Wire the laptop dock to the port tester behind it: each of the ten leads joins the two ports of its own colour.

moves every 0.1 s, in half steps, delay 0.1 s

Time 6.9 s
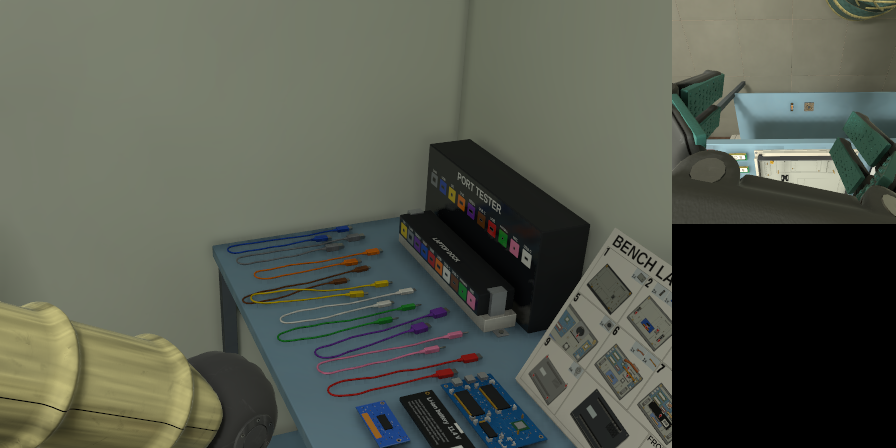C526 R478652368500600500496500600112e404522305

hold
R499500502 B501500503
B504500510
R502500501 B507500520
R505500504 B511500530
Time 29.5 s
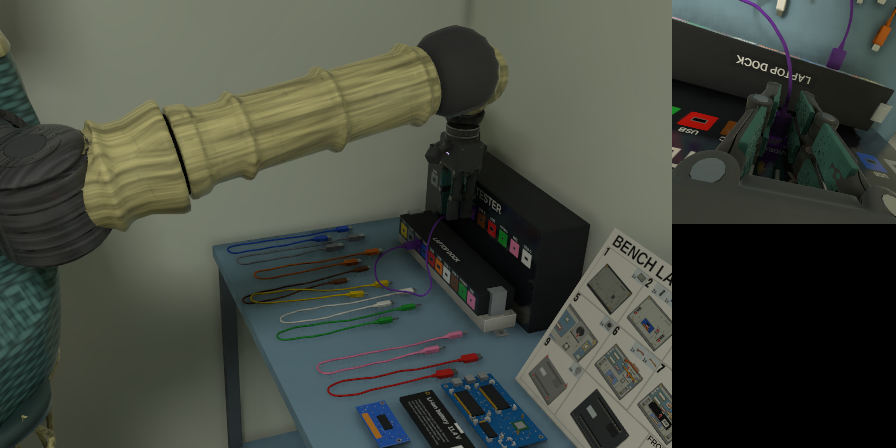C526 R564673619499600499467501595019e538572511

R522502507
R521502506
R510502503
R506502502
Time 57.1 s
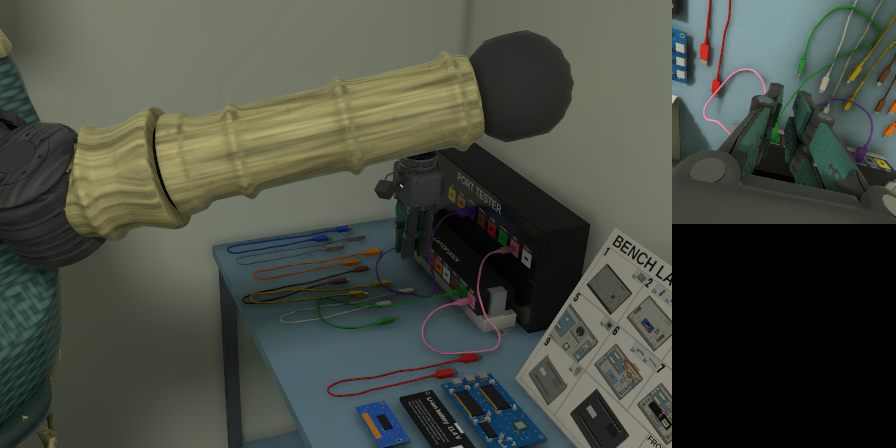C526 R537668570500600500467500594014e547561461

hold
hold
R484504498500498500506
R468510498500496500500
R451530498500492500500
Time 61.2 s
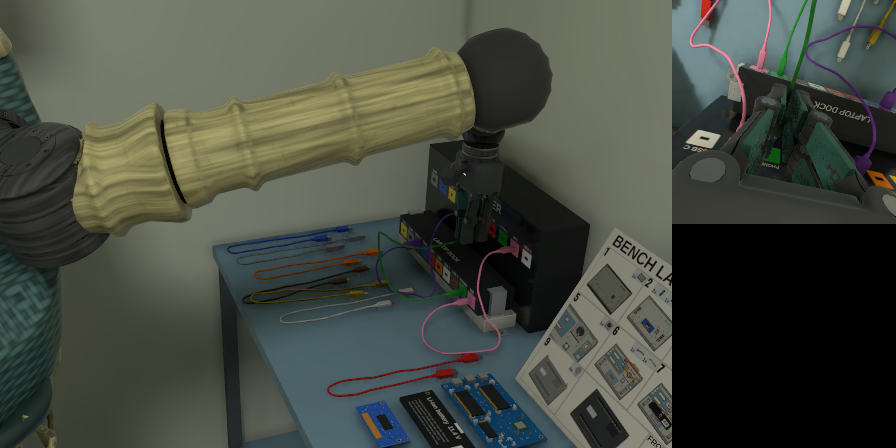C526 R568671587498600498467501594009e546566480

R506506502
hold
hold
hold
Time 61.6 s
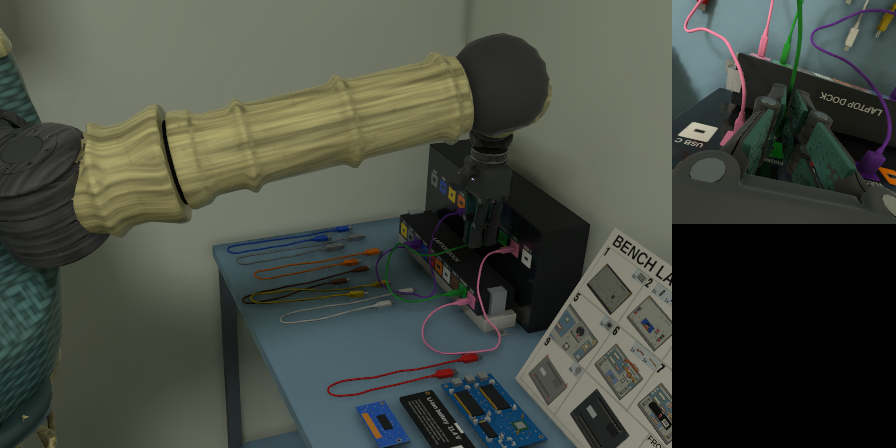C526 R570673588499600499467501594009e546567482

hold
hold
hold
hold
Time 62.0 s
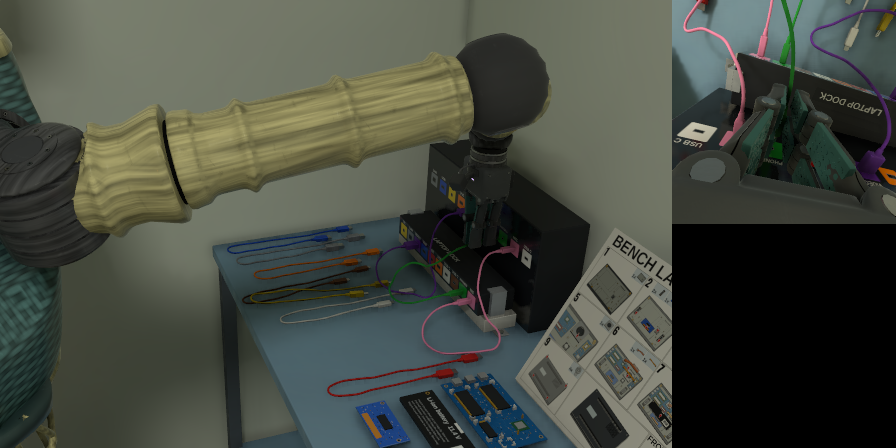C526 R570673588499600499467501594009e546567482

hold
hold
hold
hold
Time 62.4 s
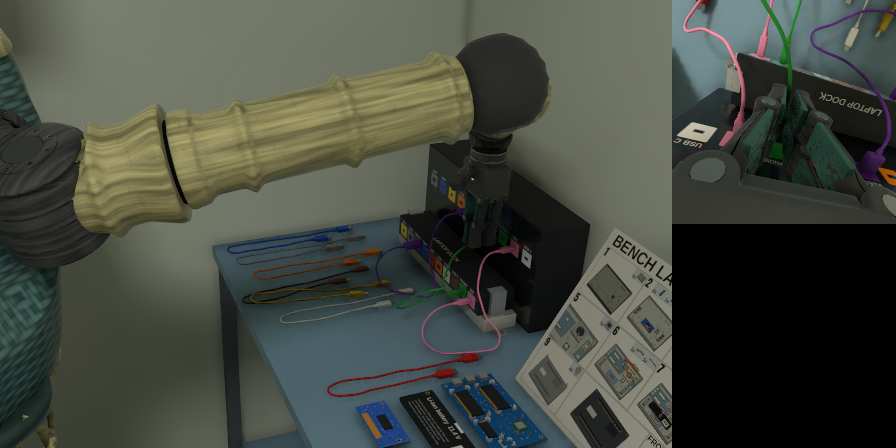C526 R570673588499600499467501594009e546567482

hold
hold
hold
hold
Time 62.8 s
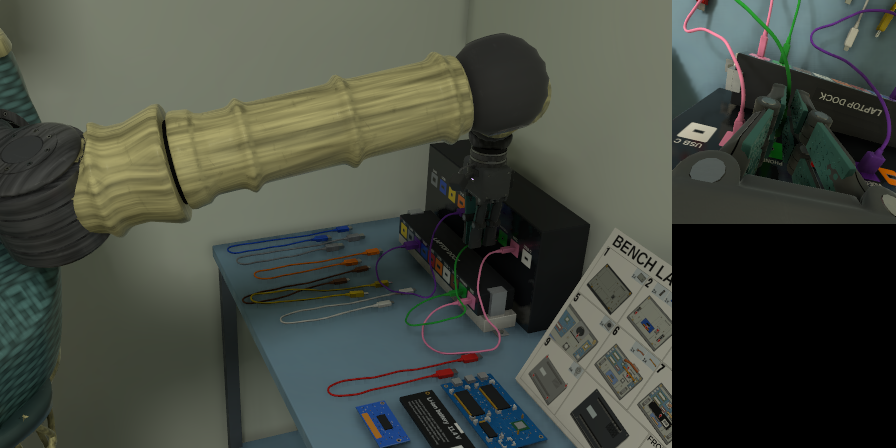C526 R570673588499600499467501594009e546567482

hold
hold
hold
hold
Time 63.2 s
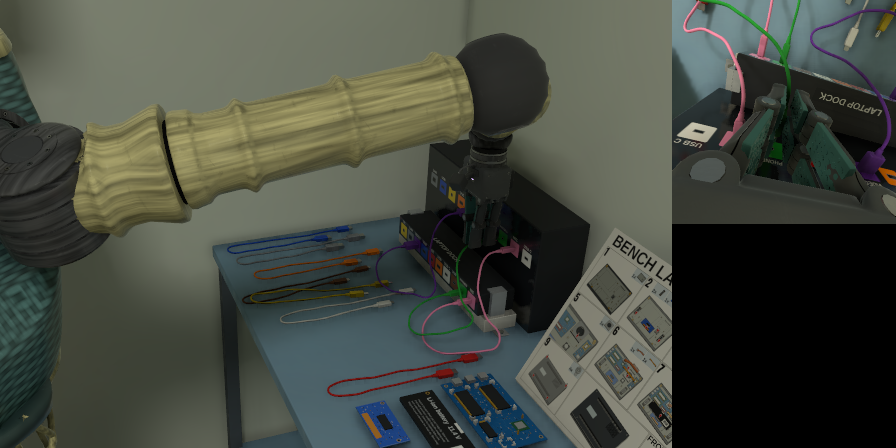C526 R570673588499600499467501594009e546567482

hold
R503498502
R510498503
R516498505
R521500509
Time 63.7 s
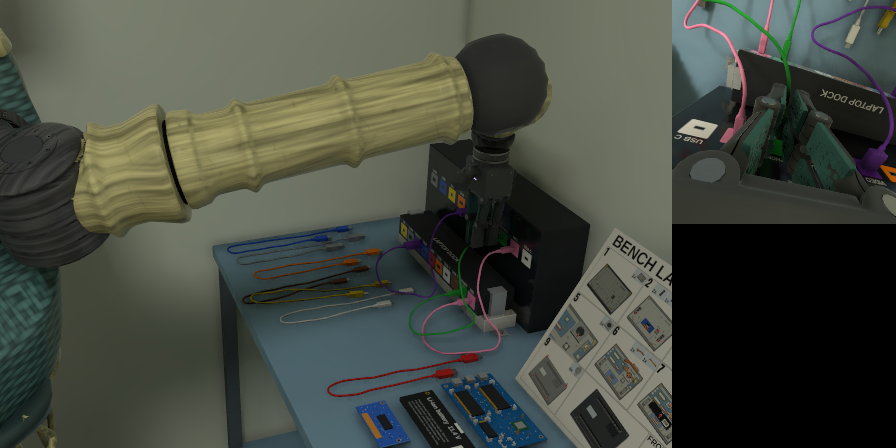C526 R572673589499600499467501594009e546568482

R523500510
R523500510
R521500509
R520500507
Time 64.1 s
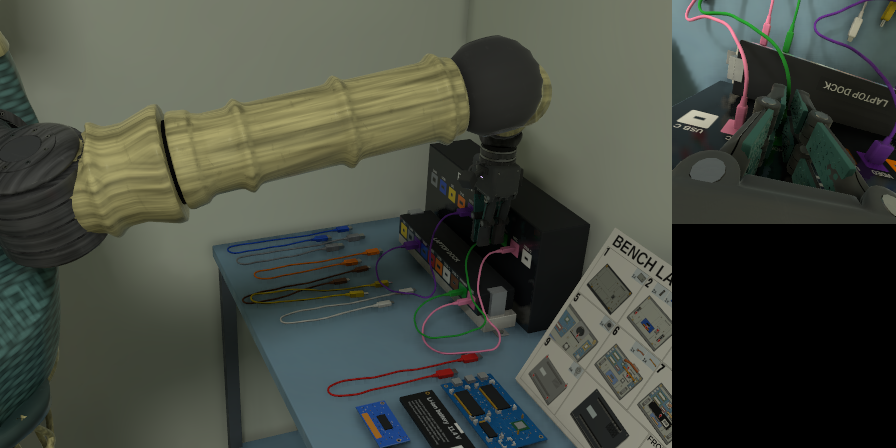C526 R575673590498600498467501594009e546569485

R510500503
R504500501
R500500500
R498500499
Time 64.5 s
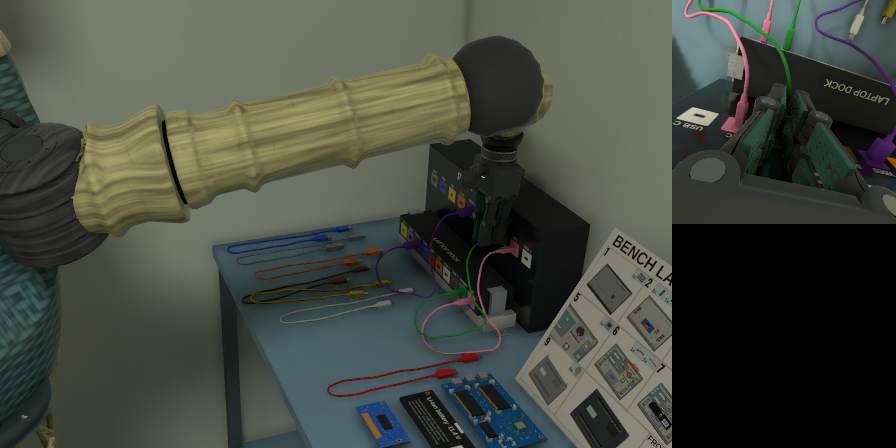C526 R575673590499600499467501594009e546569485

hold
hold
R498498499500500500510
hold
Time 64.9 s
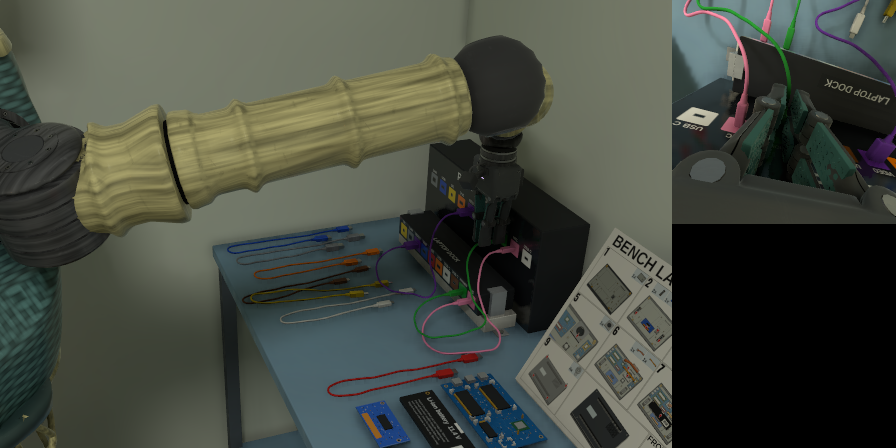C526 R575673590499600499467501594009e546569484

hold
hold
R497490500
R499476502
R493464502
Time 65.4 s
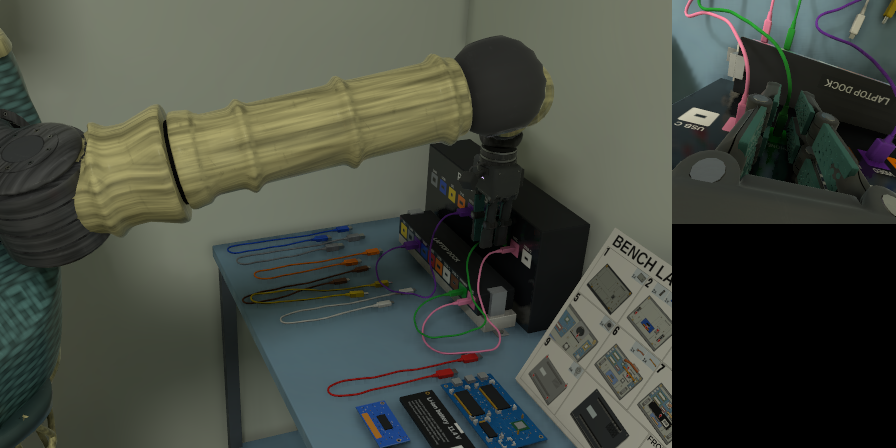C526 R575672590499600499467501594019e546568484

R482456504
R457468510
R427492520
R403512524
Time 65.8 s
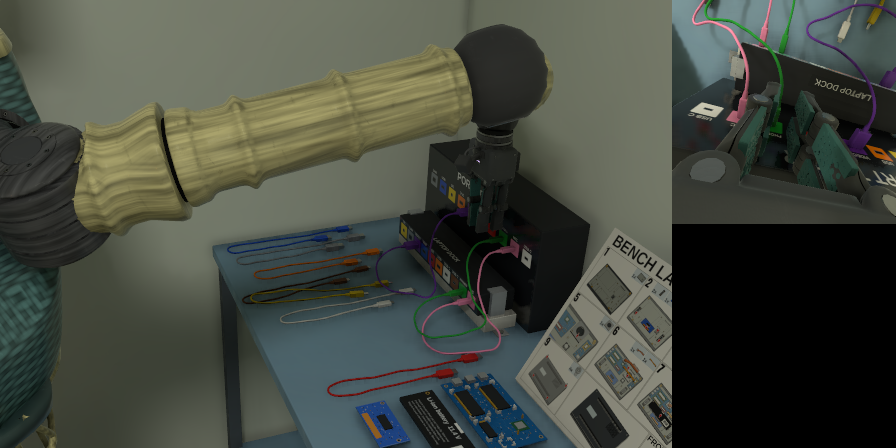C526 R571665591499600499467500594019e545564482

R398518525
R411514520
R439508514
R467504507
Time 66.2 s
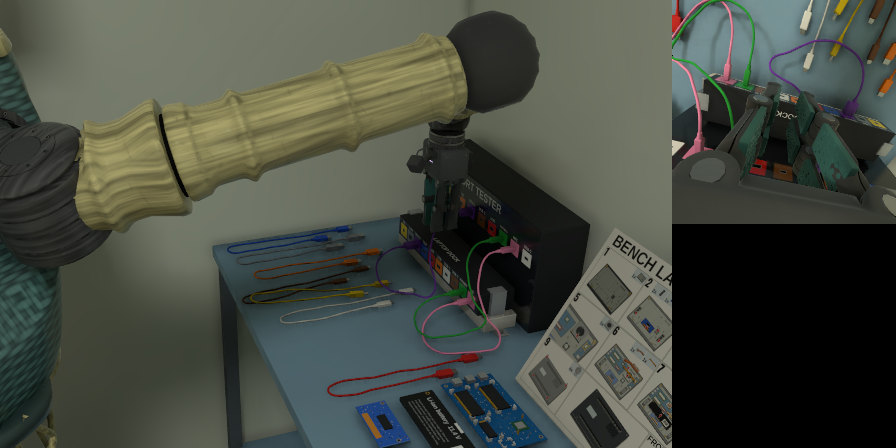C526 R551668596500600499467501594019e544562487

hold
hold
hold
R499498502
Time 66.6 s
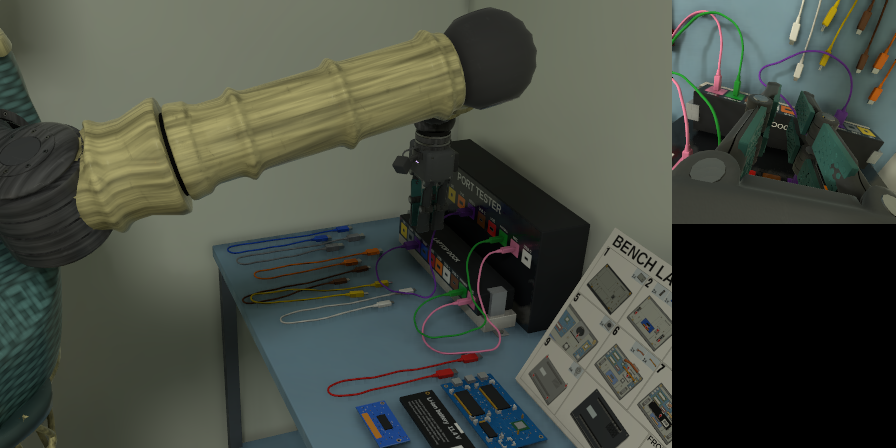C526 R547668597499600499467501594019e544562488

hold
hold
R499498502
hold
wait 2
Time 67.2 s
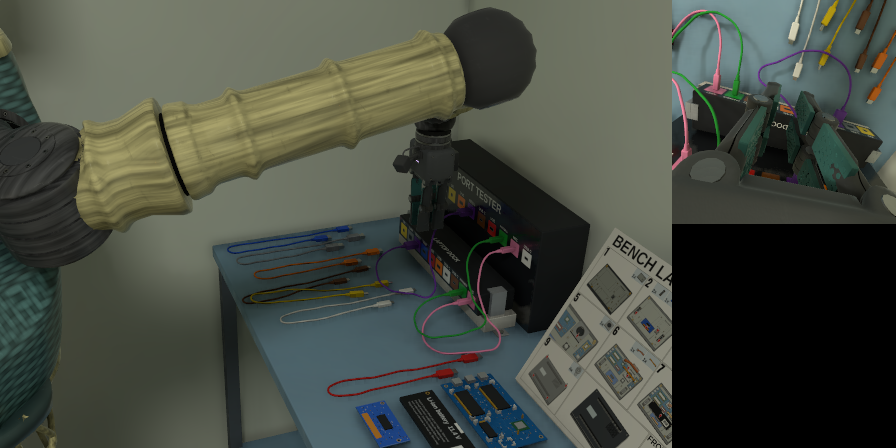C526 R547668598499600499467501594019e543562489

R486500499499500502500
R467500497498500506500
R436500494496500512500
R414502490495500516500
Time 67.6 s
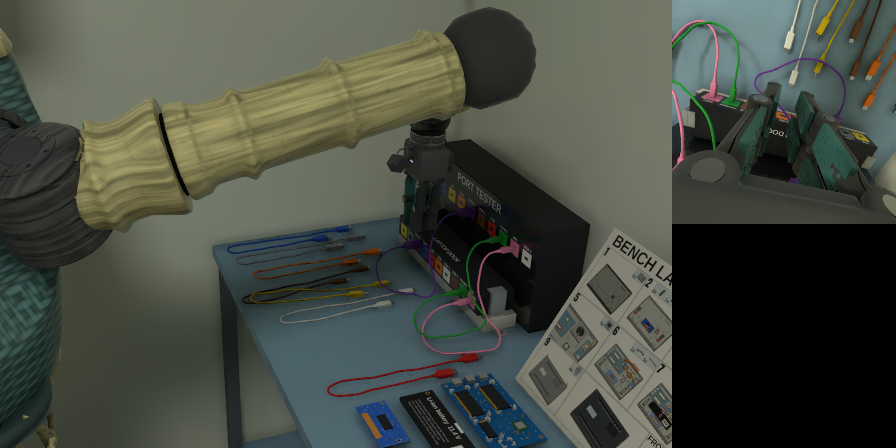C526 R542668597496600498467501594019e543562489

R410518489493500515500
R419538491493500515500
R448574495496498512500
R477602497
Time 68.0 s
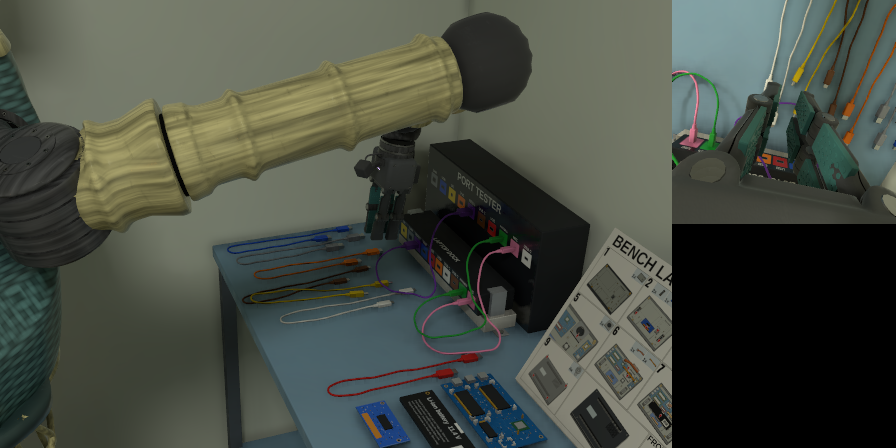C526 R524674595485599494467501594019e543564491

R494618498
R499612502
R502586501
R508558503502502497500
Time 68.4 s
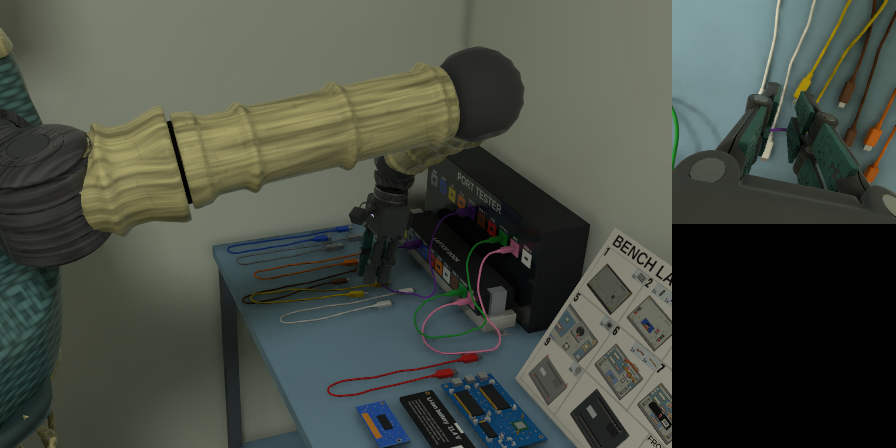C526 R523698595484598493466501594019e543575498

R524530508506502489500
R537510514508500483500
R548500516506500482500
R549500518506500482500
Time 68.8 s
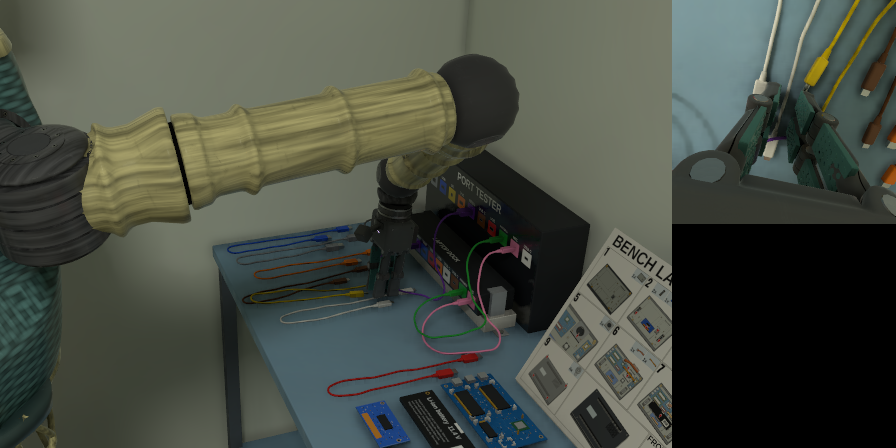C526 R529704597492600497467500594019e543579501

R537506514505500486500
R521512509
R509510504
hold
